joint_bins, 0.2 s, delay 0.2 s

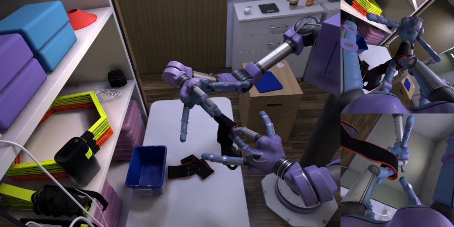R joints 58 13 67 138 -123 6, 710 -119 573, 1 99 -14, 34 12 93, 24, tips 0 -22 179, 146 0 157, 0 22 179, -146 0 157. L joints 51 -5 72 116 -114 165, 700 -50 527, 0 -99 -14, 7 -14 99, 1, tips 0 10 181, 131 0 169, 4 -10 184, -130 0 169. Camera 1078 303 1140, -30 -66 -69, -83 54 -15

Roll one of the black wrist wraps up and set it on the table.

123 130 137 129 129 54 31 128 128 128 128 128 128 128 128 128 128 128 128 128 128 128 128 128 128 0 128 128 128 128 128 128 128 128 128 128 128 128
